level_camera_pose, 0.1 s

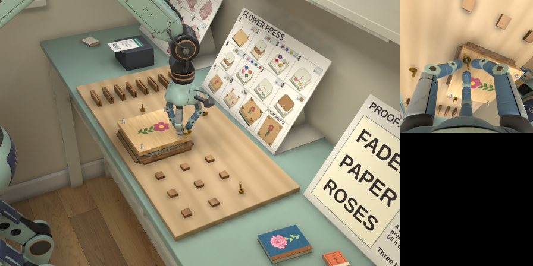R -28 753 1056, -1 100 0, -93 -1 -36, 20, tips 0 -18 147, 17 10 146, -14 9 147. Base. Camera 1632, 2 59 81, 100 -3 0
R493688514499600500407499464020t500500500i500500500m500500500 B500500500

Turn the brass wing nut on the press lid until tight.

R493687514499600500407499464021i499499500m500501500
